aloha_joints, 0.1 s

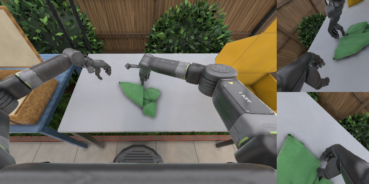R joints 74 12 -95 65 58 -63 60, 563 -25 43, -25 -1 -97, 97 4 -25, 29, tips 15 25 125, 21 69 126, 4 69 125, -13 69 121, -27 72 109. L joints 67 48 -76 83 83 -48 -14, 557 216 111, 0 0 -100, -71 70 0, 42, tips 15 -18 124, 21 -75 126, 4 -75 125, -12 -75 122, -27 -77 110. Torso joints 331. Base. Head 0 54. Camera 74 2 632, 57 0 -82, 0 -100 0
[1.170, 0.833, -1.318, 1.453, 1.447, -0.841, -0.244, 0.43, 0.015, -0.018, 0.124, 0.021, -0.075, 0.126, 0.004, -0.075, 0.125, -0.012, -0.075, 0.122, -0.027, -0.077, 0.110, 1.296, 0.211, -1.652, 1.135, 1.015, -1.099, 1.044, 0.30, 0.015, 0.025, 0.125, 0.021, 0.069, 0.126, 0.004, 0.069, 0.125, -0.013, 0.069, 0.121, -0.027, 0.072, 0.109, 0.331, 0.000, 0.000, 0.000, 0.001, 0.949]

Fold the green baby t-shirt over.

[1.171, 0.832, -1.319, 1.454, 1.447, -0.841, -0.243, 0.43, 0.015, -0.018, 0.124, 0.021, -0.075, 0.126, 0.004, -0.075, 0.125, -0.012, -0.075, 0.122, -0.027, -0.077, 0.110, 1.276, 0.188, -1.650, 1.093, 1.012, -1.099, 1.061, 0.31, 0.015, 0.024, 0.125, 0.021, 0.069, 0.126, 0.004, 0.069, 0.125, -0.013, 0.069, 0.122, -0.027, 0.071, 0.109, 0.331, 0.000, 0.000, 0.000, 0.002, 0.948]
